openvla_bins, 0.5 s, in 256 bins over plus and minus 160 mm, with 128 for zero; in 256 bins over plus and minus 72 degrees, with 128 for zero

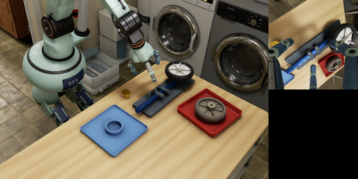R 63 -78 1242, 33 63 71, 93 -6 -37, 99, tips 0 -64 147, 47 27 147, -47 27 147. Camera 861, 3 -76 -65

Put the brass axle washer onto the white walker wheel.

62 169 134 109 77 120 107 128 140 128 115 121 128 141 121 128
